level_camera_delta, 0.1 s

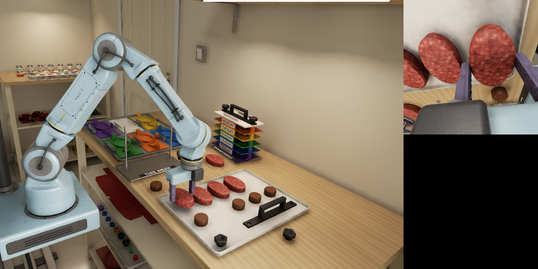R -6 502 812, -1 100 0, -81 0 -59, 57. Base. Camera 546, 2 36 93, 100 -6 0

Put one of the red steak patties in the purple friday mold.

R501481500500500500490 B500500500
